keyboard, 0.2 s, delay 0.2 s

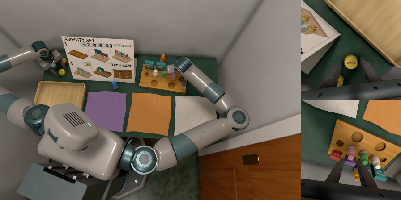R 150 1035 562, -4 92 38, -100 0 -9, 44. L -606 1136 618, 0 100 0, -69 0 -73, 60. Base. Camera 1161, 0 94 34, 100 0 0

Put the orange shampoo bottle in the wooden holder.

R> a13 r2 w27 k2 e2 z2
